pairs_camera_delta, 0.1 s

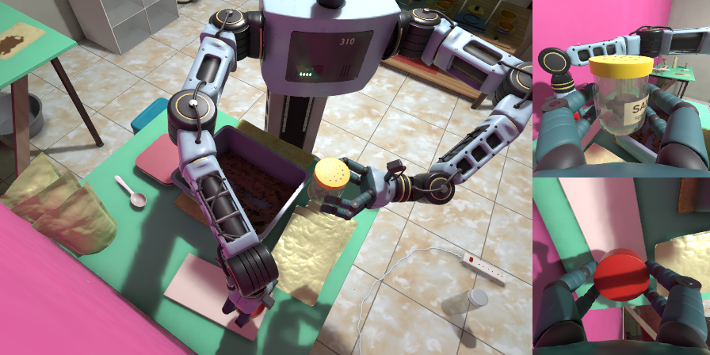R -35 270 691, -6 55 83, 64 -62 45, 58, tips 19 -36 130, 19 38 131, -19 36 131, -19 -36 131. L 123 20 640, -100 -1 -6, -2 -84 54, 56, tips 18 36 131, 19 -37 131, -19 -38 131, -19 37 131. Base. Camera 828, 5 -55 -84

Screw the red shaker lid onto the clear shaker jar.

R: position x=+17 y=-50 z=-45 rotation rx=+0.9 ry=-6.3 rz=-9.9 grip=-15 thumb thumb_x=-1 thumb_y=+27 thumb_z=-7 index index_x=+0 index_y=-45 index_z=-16 middle middle_x=+0 middle_y=-44 middle_z=-17 ring ring_x=+0 ring_y=+42 ring_z=-16 | L: position x=+0 y=+0 z=+0 rotation rx=+0.0 ry=+0.0 rz=-0.1 grip=-15 thumb thumb_x=+0 thumb_y=-30 thumb_z=-9 index index_x=+0 index_y=+46 index_z=-19 middle middle_x=+0 middle_y=+47 middle_z=-18 ring ring_x=+0 ring_y=-46 ring_z=-19 | base forward=+0 left=+0 turn_left=+0.0
